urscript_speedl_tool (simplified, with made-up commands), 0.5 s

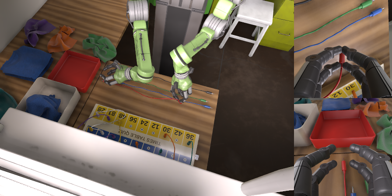R -201 862 613, -83 47 29, 33 0 95, 26, tips 18 -21 147, 18 21 147, -18 21 147, -18 -21 147. L 193 857 475, 16 96 -23, 71 -27 -65, 0, tips 18 3 148, 18 -8 148, -18 -11 146, -18 7 147. Base. Camera 942, 2 88 48, 100 -2 0

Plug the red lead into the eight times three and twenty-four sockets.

right: speedl(in_tool([-0.005, -0.001, 0.003, 0.00, 0.01, -0.01]), a=5)
right: rq_move(203)
right: set_thumb([0.000, 0.000, 0.000])
right: set_index([0.000, 0.000, 0.000])
right: set_middle([0.000, 0.000, 0.000])
right: set_ring([0.000, 0.000, 0.000])
left: speedl(in_tool([-0.001, 0.000, -0.001, 0.00, 0.00, 0.00]), a=5)
left: rq_move(255)
left: set_thumb([0.000, 0.000, 0.000])
left: set_index([0.000, 0.000, 0.000])
left: set_middle([0.000, 0.000, 0.000])
left: set_ring([0.000, 0.000, 0.000])
set_base([0.000, 0.000, 0.000])
